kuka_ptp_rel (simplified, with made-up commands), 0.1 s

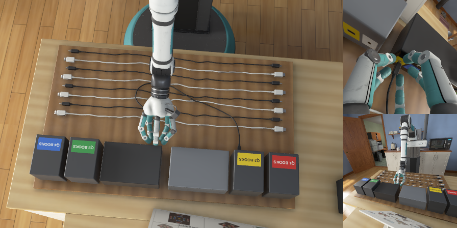R joints 5 69 99 -3 -43 108, 725 -42 74, 81 -2 -58, -20 -95 -24, 35, tips 0 -26 146, 23 -7 146, 15 20 146, -16 21 147, -25 -9 146. Torso joints 852. Base. Camera 1074 31 1412, -31 -2 -95, -7 100 0

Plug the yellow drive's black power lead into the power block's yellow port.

PTP_REL {A1 0.26, A2 0.37, A3 0.22, A4 -0.89, A5 -1.87, A6 0.47}
GRIP(36.3)
SET_index({index_x 1.1, index_y -0.5, index_z 0.4})
SET_ring({ring_x 1.4, ring_y -0.8, ring_z -0.5})
